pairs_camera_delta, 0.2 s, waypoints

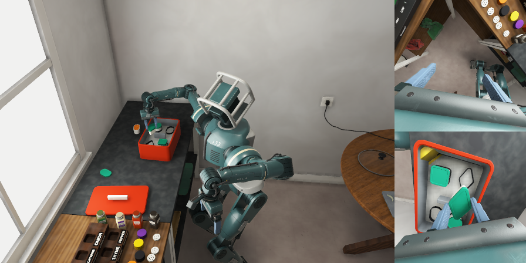R -292 -33 2056, 3 81 58, -95 19 -23, 47. L 50 331 1225, 2 81 58, -39 -53 75, 110. Base. Camera 1351, -2 -81 -58

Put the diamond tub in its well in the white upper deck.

R: position x=-16 y=+25 z=-20 rotation rx=-0.2 ry=+0.0 rz=+0.2 grip=-10 | L: position x=+0 y=+0 z=+0 | base forward=+0 left=+0 turn_left=+0.0
